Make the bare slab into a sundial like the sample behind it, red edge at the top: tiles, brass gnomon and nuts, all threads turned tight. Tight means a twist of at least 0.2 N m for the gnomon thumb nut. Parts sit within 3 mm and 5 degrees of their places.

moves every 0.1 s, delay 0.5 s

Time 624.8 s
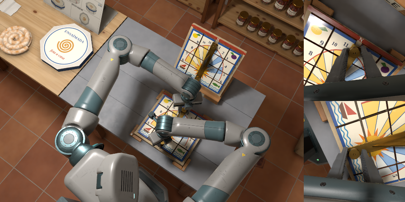C569 R516843329500600500580500560033e597761308 L543843370500600500597500523033e467764406

R500499499500541500500 L499499499500541500500e502498500
R500499499500561499500 L499499499500561500500
R500499499500571499500 L499499499500571500500
R500499499500575499500 L499499499500575500500e501499500
R500499499500576499500 L499499499500576500500
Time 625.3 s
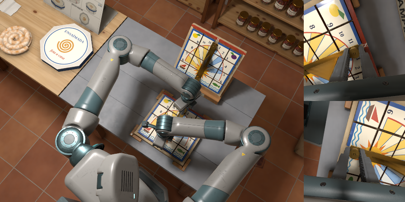C569 R516843329500600499541501591023e596759309 L543843370500600500574500567023e467764406

R500500499500576500500 L499500499500577500500
R500500499500576500500 L499500499500577500500e501500500
R500500499500576499500 L499500499500577500500
R500500499500577499500e501508499 L499500499500576500500
R500500499500577499500 L499500499500576500500
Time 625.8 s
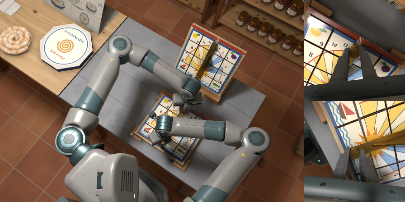C569 R516843329500600500592500539023e597761309 L543843370500600500600500499023e467763406

R500500499500577499500 L499500499500577500500e501499500
R501500499500576499500 L499500499500577500500
R501500499500576500500 L499500499500577500500
R501500499500576500500e501509498 L499500499500576500500e502498501
R501500499500577500500 L499500499500576500500
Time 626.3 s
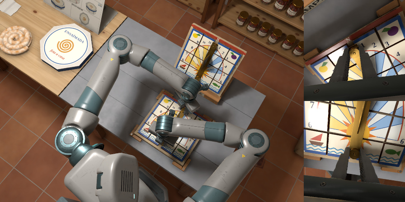C569 R516843329500600500579500439023e597765308 L543843370500600500548500413023e467763406

R501500499500577500500 L499500499500576500500
R501500499500577500500 L499500499500577500500
R500500499500576500500 L499500499500577500500e500499500
R500500499500576500500 L499500499500577500500
R500500498500576500500e501509498 L499500499500576500500
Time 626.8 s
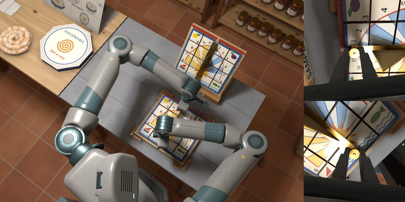C569 R516843329500600500486500401023e597769308 L543843370500600500447500415023e467762406

R500500498500577500500 L499500499500576500500e500501500
R500500498500577500500 L499500499500576500500
R500500498500577500500 L499500499500577500500
R500500498500576500500 L499500499500577500500e501499499
R500500498500576500500 L499500499500576500500
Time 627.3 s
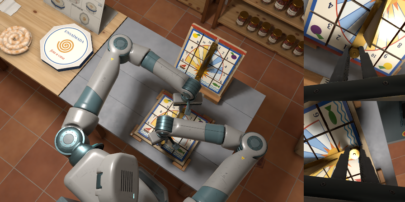C569 R516843329500600500407500463023e597774307 L543843370500600500400500504023e467761406

R500500499500576500500 L499500499500576500500
R500500499500564500500 L499500499500564500500
R500500499500542500500 L499500499500542500500
hold
hold
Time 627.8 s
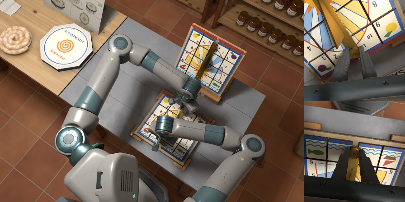C569 R516843329500600500423500563023e597778307 L543843370500600500454500589023e468761406

hold
hold
hold
R500500499500480500510e502495499 L499500499500480500510e499499499
R500500499500459500500 L499500499500459500500
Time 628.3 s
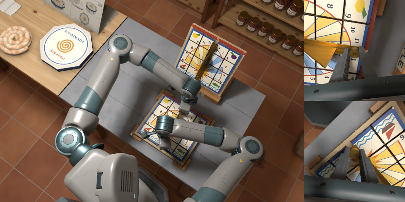C569 R516843329500600500488500599023e597783306 L543843370500600500529500596023e467761406

R499499499500440500500 L500499499500440500500
R499499499500431500500 L500498499500431500500e500500500
R499499499500426500500e502485501 L500499499500426500500
R499499499500424501500 L500499499500424500500
R500499499500423500500 L500499499500423500500
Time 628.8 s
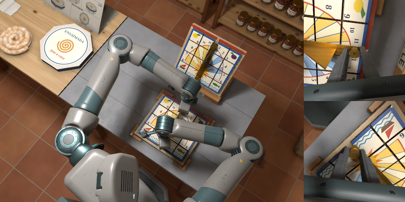C569 R516844329500600500487500599033e597782306 L543844370500600500527500596033e467761406

R500499499500423500500 L500499499500423500500
R500499499500423500500 L500499499500423500500
R499499499500423500500 L500499499500423500500e500500500
R499499499500423500500 L499499499500423500500
R499499499500423500500e502488500 L499499499500423500500
